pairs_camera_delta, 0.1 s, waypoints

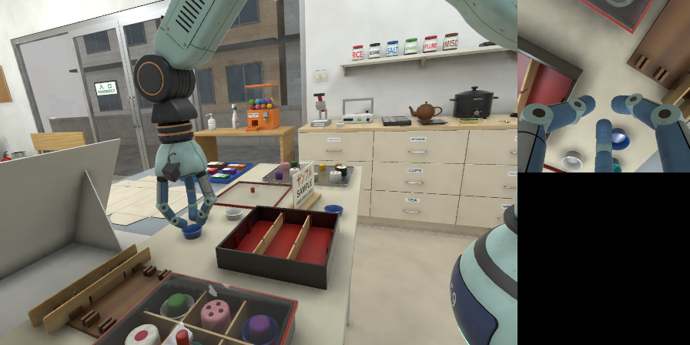R -128 86 507, 10 96 27, -92 -2 40, 20, tips 0 -19 147, 15 9 146, -16 9 146. Base. Camera 320, -7 -96 -27

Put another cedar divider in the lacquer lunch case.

position x=-95 y=+18 z=-37 rotation rx=-0.1 ry=-0.7 rz=-0.4 grip=-1 thumb thumb_x=+0 thumb_y=+0 thumb_z=+0 index index_x=+0 index_y=+1 index_z=+0 middle middle_x=+0 middle_y=+0 middle_z=+0 | base forward=+0 left=+0 turn_left=+0.0
